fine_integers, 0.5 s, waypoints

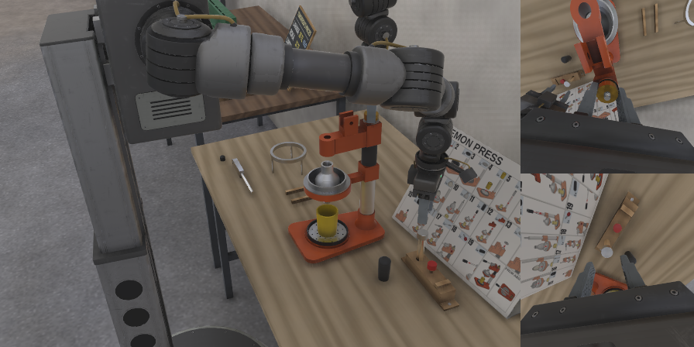R 580 -165 181, 0 -1 -100, -64 -77 0, 45. L 519 26 354, 0 0 -100, 40 92 0, 32. Base. Camera 24 -1080 973, 16 82 -54, 97 -23 -6
58022,-16482,18099,29500,-10686,61,4511,51861,2556,35422,-6417,-30745,0,3233,0,0,0

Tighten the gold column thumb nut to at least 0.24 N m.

58026,-16467,18094,29499,-10684,60,4511,51883,2550,35405,-21034,-23320,8,2186,-10,0,1
